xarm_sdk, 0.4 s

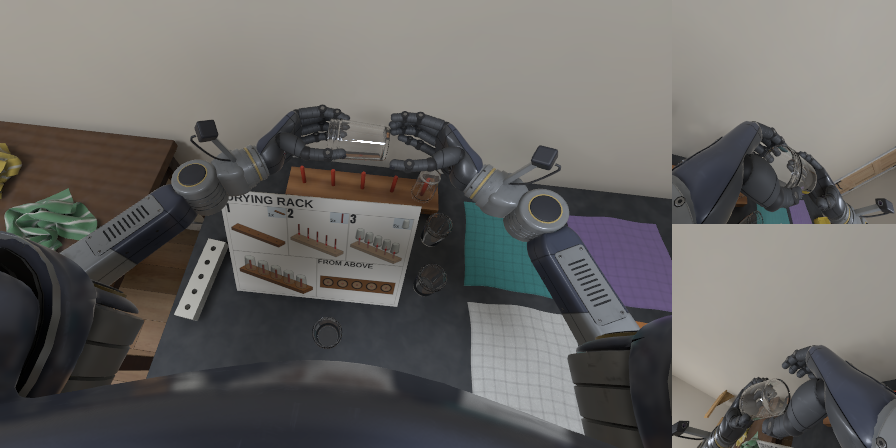R 444 -62 407, -1 100 -1, 100 1 0, 78, tips 15 1 125, 21 93 126, 4 93 125, -12 94 122, -27 95 107. L 443 35 411, 1 -100 0, -100 -1 0, 54, tips 15 -11 124, 21 -79 125, 3 -81 125, -12 -75 121, -28 -82 109. Base. Head 6 64. Camera 94 6 800, 43 4 -90, 10 -99 0
right.set_servo_cartesian([443.7, -62.1, 407.1, -178.7, -89.6, 89.1])
right.set_gripper_position(687)
right.move_thumb(15.3, 0.7, 124.5)
right.move_index(20.9, 93.5, 125.8)
right.move_middle(4.0, 93.2, 125.5)
right.move_ring(-12.3, 93.5, 121.8)
right.move_little(-27.4, 94.8, 106.6)
left.set_servo_cartesian([443.0, 35.3, 411.3, -176.6, -89.8, -93.0])
left.set_gripper_position(478)
left.move_thumb(15.1, -10.9, 124.4)
left.move_index(21.0, -78.5, 125.3)
left.move_middle(3.5, -81.2, 125.4)
left.move_ring(-12.1, -75.4, 121.4)
left.move_little(-27.6, -82.3, 109.2)
base.move(0.0, 0.0, 0.0)
head.move(5.8, 64.2)

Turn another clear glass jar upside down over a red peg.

right.set_servo_cartesian([443.1, -29.3, 407.7, -178.9, -89.6, 89.1])
right.set_gripper_position(685)
right.move_thumb(15.4, 0.7, 124.5)
right.move_index(20.8, 93.6, 125.7)
right.move_middle(4.0, 93.0, 125.5)
right.move_ring(-12.3, 93.7, 121.8)
right.move_little(-27.3, 94.9, 106.6)
left.set_servo_cartesian([442.9, 35.1, 411.8, -139.4, -89.9, -130.2])
left.set_gripper_position(350)
left.move_thumb(16.3, -31.9, 121.5)
left.move_index(20.1, -67.7, 123.5)
left.move_middle(4.6, -74.1, 124.3)
left.move_ring(-12.3, -72.4, 120.6)
left.move_little(-27.6, -82.8, 109.2)
base.move(-0.1, 0.0, 0.0)
head.move(5.8, 64.1)
